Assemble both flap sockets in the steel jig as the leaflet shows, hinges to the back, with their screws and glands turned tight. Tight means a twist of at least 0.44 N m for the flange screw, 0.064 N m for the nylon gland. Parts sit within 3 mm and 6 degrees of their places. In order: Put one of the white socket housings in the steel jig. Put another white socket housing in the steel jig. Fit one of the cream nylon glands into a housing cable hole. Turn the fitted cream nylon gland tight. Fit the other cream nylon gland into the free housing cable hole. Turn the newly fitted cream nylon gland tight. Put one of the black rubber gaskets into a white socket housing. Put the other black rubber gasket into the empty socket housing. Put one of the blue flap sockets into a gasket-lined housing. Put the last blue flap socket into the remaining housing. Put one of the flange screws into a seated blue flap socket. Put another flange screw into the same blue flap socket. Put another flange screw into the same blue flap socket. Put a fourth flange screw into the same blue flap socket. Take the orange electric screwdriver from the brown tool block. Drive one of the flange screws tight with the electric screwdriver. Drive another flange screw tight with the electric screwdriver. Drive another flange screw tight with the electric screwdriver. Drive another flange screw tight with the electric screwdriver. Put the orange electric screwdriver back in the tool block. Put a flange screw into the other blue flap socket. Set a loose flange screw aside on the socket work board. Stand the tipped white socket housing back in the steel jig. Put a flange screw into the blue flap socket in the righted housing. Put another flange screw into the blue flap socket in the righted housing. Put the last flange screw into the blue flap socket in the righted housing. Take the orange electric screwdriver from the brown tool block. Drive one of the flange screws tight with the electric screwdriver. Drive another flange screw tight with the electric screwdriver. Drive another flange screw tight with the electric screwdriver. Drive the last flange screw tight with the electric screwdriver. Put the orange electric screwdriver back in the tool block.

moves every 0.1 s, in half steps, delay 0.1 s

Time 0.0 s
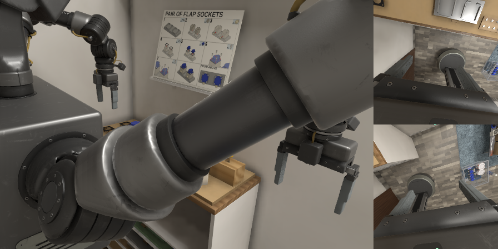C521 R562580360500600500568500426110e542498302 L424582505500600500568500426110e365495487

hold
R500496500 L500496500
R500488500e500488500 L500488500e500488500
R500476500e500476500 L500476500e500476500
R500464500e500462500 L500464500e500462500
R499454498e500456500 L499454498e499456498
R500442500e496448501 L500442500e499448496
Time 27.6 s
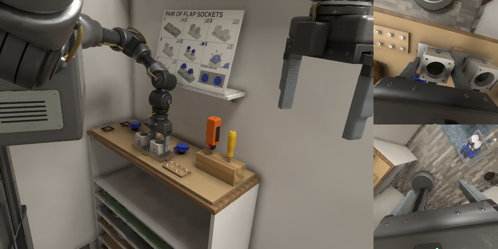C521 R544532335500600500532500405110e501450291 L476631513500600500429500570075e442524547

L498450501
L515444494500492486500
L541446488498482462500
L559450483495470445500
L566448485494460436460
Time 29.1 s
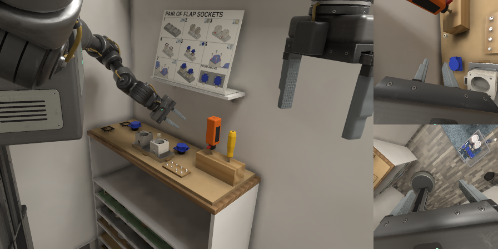C521 R544532335500600500532500405110e501450290 L499602517574561529449579466035e411537552

L494506546462434468500e516574471
L489514550461434469500
L484518553461434469500
L480522555459432470500e497568468
L478526555459434470500e480564468
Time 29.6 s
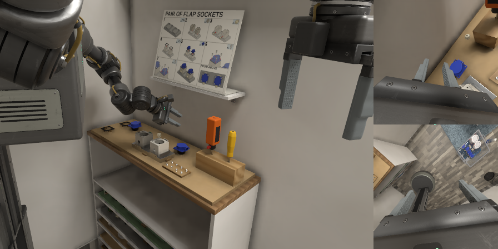C521 R544532335500600500532500405110e501450290 L496604527568556547493569428035e413549547

L474528557459434470500
L470530558461436469500
L470532558458438468500
L470534555461442469500
L468532555463446472500
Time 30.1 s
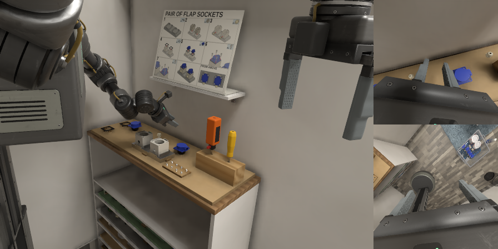C521 R544532335500600500532500405110e501450290 L491611540554560560548536420035e406557544

L467530548464450474500e419520479
L466530549464452474500e424526473
L466532546464452474500e440536467
L465536547462452473500e450548457
L463540551457448474500e463566441
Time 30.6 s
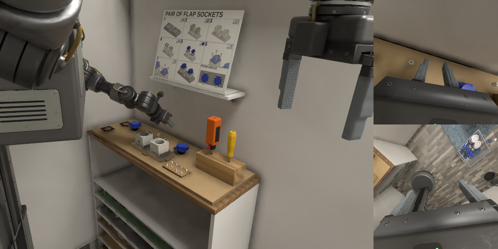C521 R544532335500600500532500405110e501450290 L483618552542567561582501443035e388562539

L458544554453444475500e479584422
L451548552449442480500e505594413
L449544546451444483500e529582423
L460536533459454490500e541556451
L475524520471468494500e540532474
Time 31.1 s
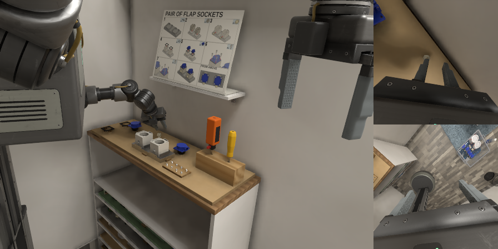C521 R544532335500600500532500405110e501450290 L472629564530583548595471490035e385580523

L490512510484484499500
hold
L501498502
hold
hold
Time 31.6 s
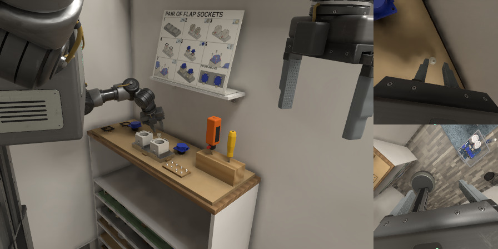C521 R544532335500600500532500405110e501450291 L470632566527587542595469503035e390584519

hold
Le504510488
Le517532461
Le530550435
Le541556422
L500498500e542550421
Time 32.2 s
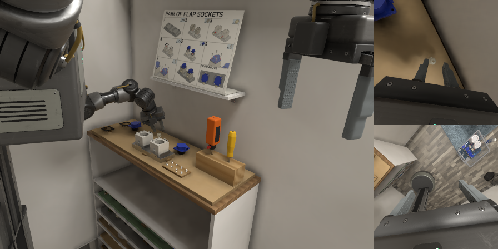C521 R544532335500600500532500405110e501450290 L470632566527587542595469503035e393589513

Le543542426
Le539534433
Le535528439
Le530522445
Le524518451
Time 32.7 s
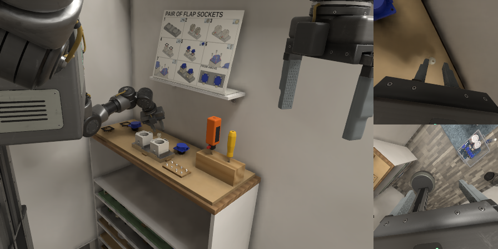C521 R544532335500600500532500405110e501450290 L470631566527587542595469503035e403599495

L500498500502498499500e522514458
Le512508472
hold
L498500501
hold
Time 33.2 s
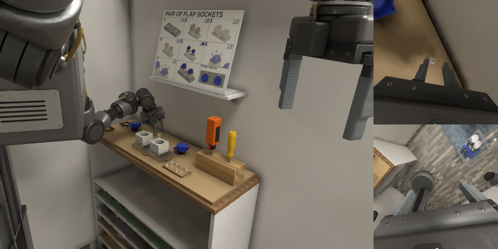C521 R544532335500600500532500405110e501450290 L470631566527587542595469503035e409601486

hold
L500498500497498500500
L500496500490488497500
L500494500481474494500
L502496506470458492500
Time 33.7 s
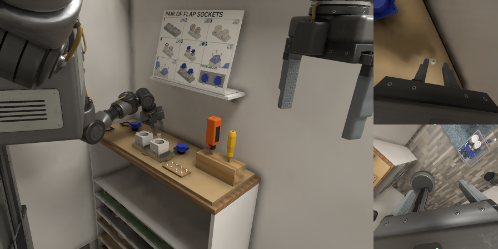C521 R544532335500600500532500405110e501450290 L470631566526587541595469506035e410601486

L503502510460446492500
L502506513458440493500
L501508512459438494500
L499508508467448499500
L498508504476462500500
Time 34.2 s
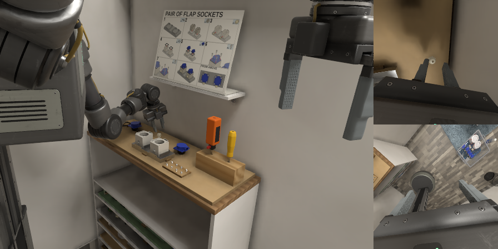C521 R544532335500600500532500405110e501450290 L470632569517596520577474558035e428597492

L497506500488478501500
hold
hold
hold
hold
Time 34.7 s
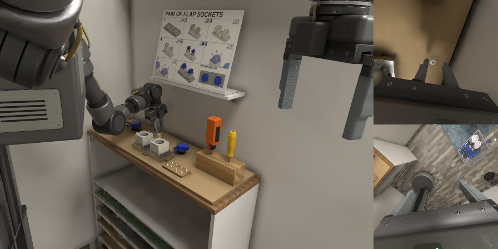C521 R544532335500600500532500405110e501450290 L470633569515598515568479570035e428596493

L500512497490502510500
L501524494479500519500
L503526493478500521500
L500520497483500514500
L500512497490500510500
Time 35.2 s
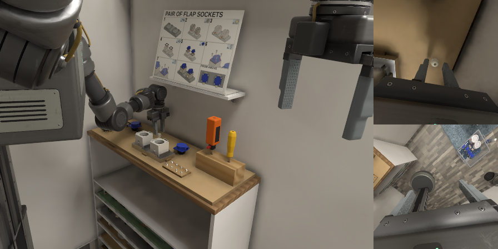C521 R544532335500600500532500405110e501450290 L470637568504600504570494571035e429593499

L499506498493500507500
L499502496
L499500498498500501465
hold
hold
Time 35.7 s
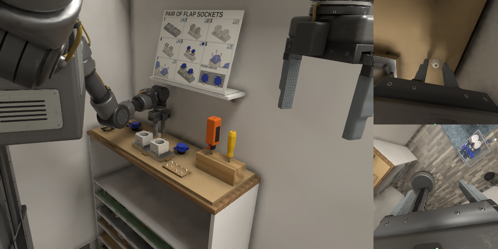C521 R544532335500600500532500405110e501450290 L470638567500600500570500572033e430592502

hold
hold
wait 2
L500494500
L504488495502500499500
L518482467512496496500
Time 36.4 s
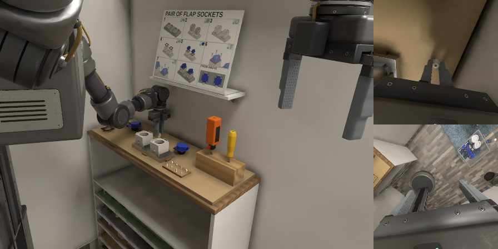C521 R544532335500600500532500405110e501450290 L470638567500600500570500572017e430592502

L534480437525492490500
L540476408537484476500
L533470398544478459500
L514466392546478448500
L494462399543480443500
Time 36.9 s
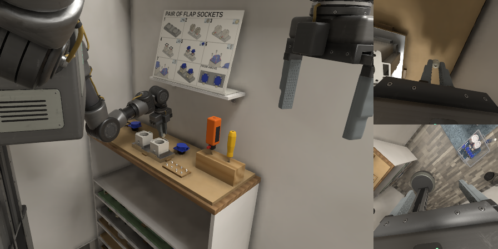C521 R544532335500600500532500405110e501450291 L477633553513597522561475575017e421601484

L484466418530486452500e330506454
L480474443519490465500e348486507
L483482458512494472500e363468553
L484486457511496475500e387462558
L479484453513496474500
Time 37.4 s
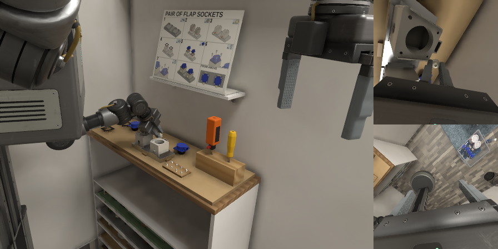C521 R544532335500600500532500405110e501450290 L474625535540579546536440571017e384601478

L461478435516494464500
L443470420523490452500
L433472405527486442500
L436484399525484435500
L450510398523486435500
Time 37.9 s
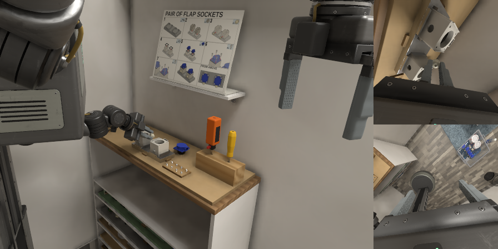C521 R544532335500600500532500405110e501450291 L464620519560554559509422562017e360594465

L471540403520490439500
L502564427517492441500
L533572460514494444500
L550552499508496455500
L551528523502498472500
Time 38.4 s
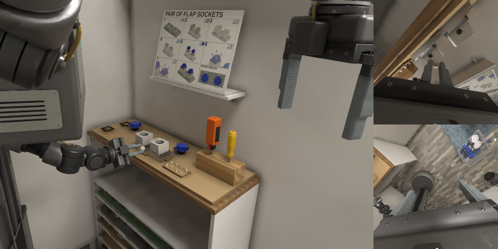C521 R544532335500600500532500405110e501450290 L459629500570510571463421548017e356590443

L533508526501500487500
L514502512499500496500
hold
hold
hold
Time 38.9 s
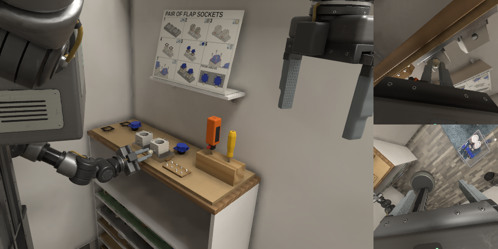C521 R544532335500600500532500405110e501450290 L466632503570500571452426547017e366595444

L501498502
L503496505
L506494508
L507496510
L509498509
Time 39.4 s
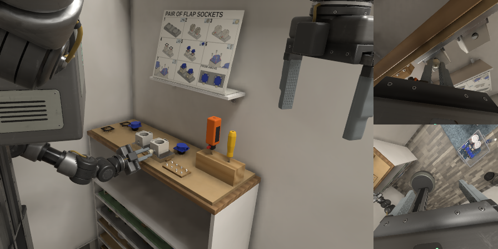C521 R544532335500600500532500405110e501450290 L467632504570500571452426547017e366595444

L507500507
L507500507
L505500507
L502500503
hold
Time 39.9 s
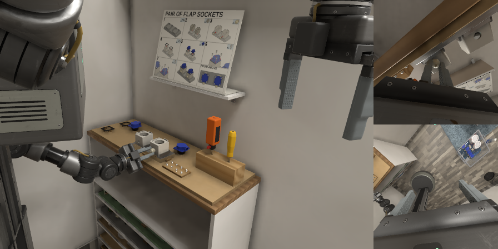C521 R544532335500600500532500405110e501450290 L468631505570500571452426547017e367596445

hold
L500500500534500535500e496502522
L500500500568500572500
L500500500588502592500
L500500500590502596500
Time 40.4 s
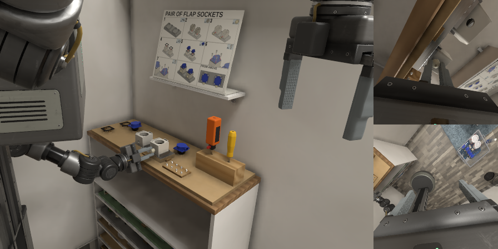C521 R544532335500600500532500405110e501450290 L468631505570500571477405523017e367597449

L500500500591502595500
L500500500591500595500e502504540
L500500500591500595500
L500500500591500595500
L500500500593500596500
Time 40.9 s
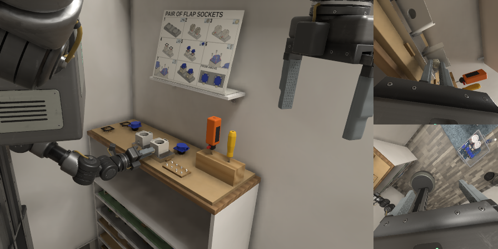C521 R544532335500600500532500405110e501450290 L468631506570500571549427452017e367597458

L500500500591500595500
L500500500591500597500
L500500500590500596500e509502537
L500498500591500595500
L500500500591502595500
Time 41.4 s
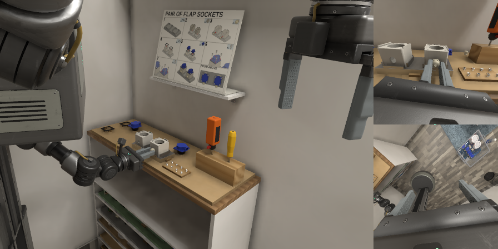C521 R544532335500600500532500405110e501450290 L468631506570500571566538435017e369598467

L500500500593500596500
L500500500593500596500
L500500500591500595500e504502509
L500498500591500595500
L500500500591500595500e498500497
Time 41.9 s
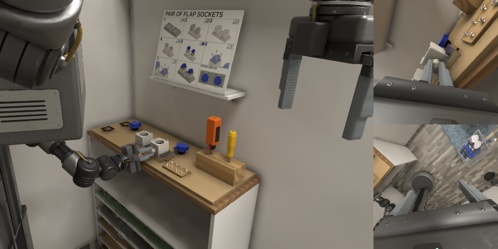C521 R544532335500600500532500405110e501450290 L468631506570500571505600495017e371599471

L500498500593500596500
L500500500591500595500e495498493
L500498500586500591511
L500500500558500562500
L500500500527500528500
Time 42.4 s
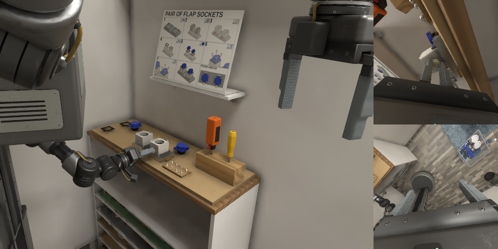C521 R544532335500600500532500405110e501450290 L469631506570500571445564554017e370598471

hold
L500500500494500495500
L500500500466500465500
L500500500434500431500
L500500500414500409500
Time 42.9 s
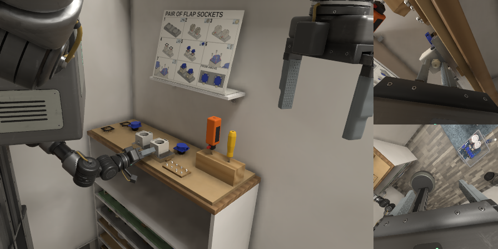C521 R544532335500600500532500405110e501450290 L469631506570501571450572549028e371598471

L500498500410500404500
L499500498409500405500
L499500498407500404500
L500500500409500405500
L500500500409500405500
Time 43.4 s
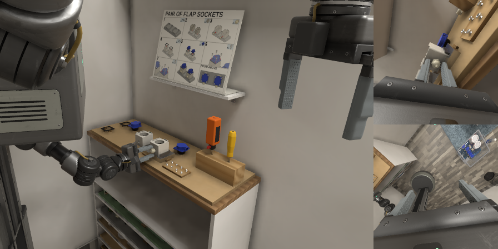C521 R544532335500600500532500405110e501450290 L469631506570500571522595478028e368598464

L500500500409500405500
L500500500407500404500
L500500500407500404500
L499500498409500405500
L499500498409500405500e500496468
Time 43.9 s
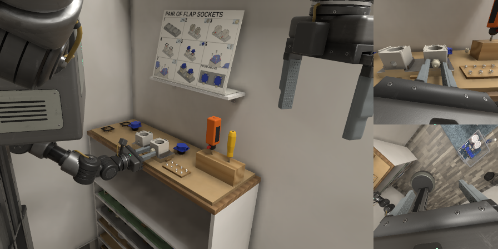C521 R544532335500600500532500405110e501450290 L469631506570500571570515430028e367597455

L498500501409500405500
L498500501409500405500
L500500500409500405500
L500500500410500404500
L500498500409498403500
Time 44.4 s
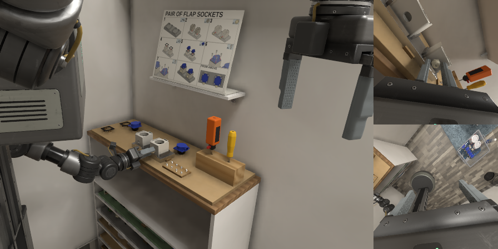C521 R544532335500600500532500405110e501450290 L469631506571500571542419459028e367596447

L500500500407500404500e508496467
L500500500409500405500
L498500501409500405500
L498500501414500409472
L500500500443500440500
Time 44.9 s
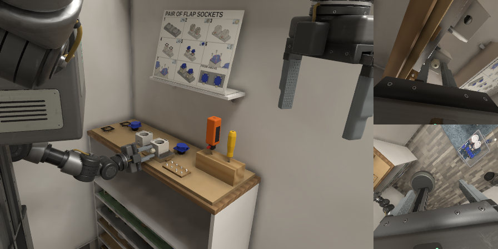C521 R544532335500600500532500405110e501450290 L469631506570500571467411533028e369595438

L500500500474500474500
hold
hold
hold
L500500500534500535500
L500500500567500570500e486506532
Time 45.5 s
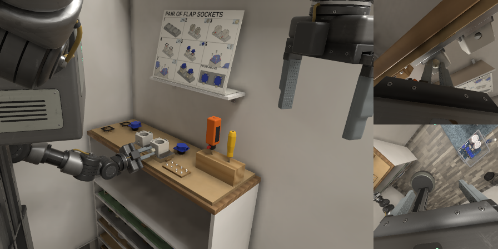C521 R544532335500600500532500405110e501450290 L469631506570500571452426548017e370595435

L500500500588500592500
L500500500591500595500
L500500500593502596500
L500500500593502596500
L500500500590500596500
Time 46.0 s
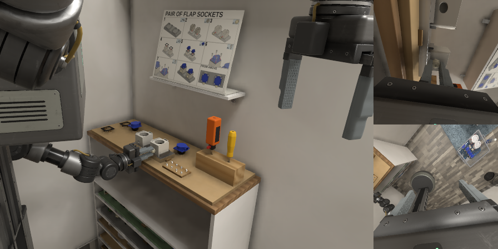C521 R544532335500600500532500405110e501450290 L469631506570500571515402485017e368596443

L500500500591500595500
L500500500591500595500e497504541
L500500500591500595500
L500500500591500595500
L500500500590500596500
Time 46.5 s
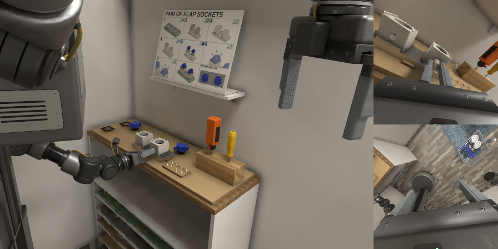C521 R544532335500600500532500405110e501450290 L469631506570500571570485430017e367597454

L500500500590500596500
L500500500591500595500
L500500500593500596500
L500498500593500596500
L500498500593500596500e507502541
